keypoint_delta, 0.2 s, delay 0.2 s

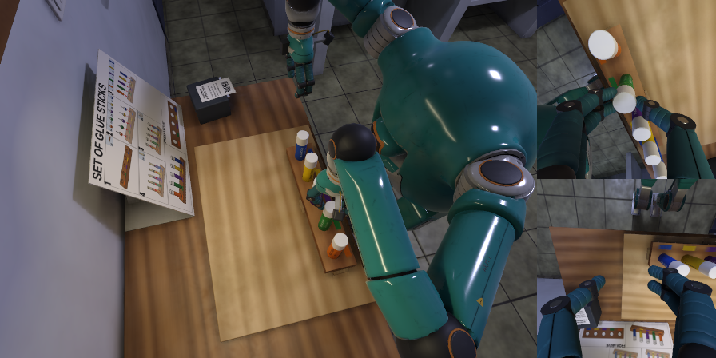R 67 569 615, 0 100 -1, 32 -1 -95, 59, tips 0 -39 145, 12 37 146, -12 38 146. L 133 628 277, 2 100 -2, -98 2 20, 22, tips 0 19 145, 12 -21 146, -12 -20 146. Base. Camera 780, -1 87 49, 100 1 0

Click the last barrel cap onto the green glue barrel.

R500500500498500504501500496t500500500i500500500m500500500 L500524500514499497485500504t500482493i500514495m500514495
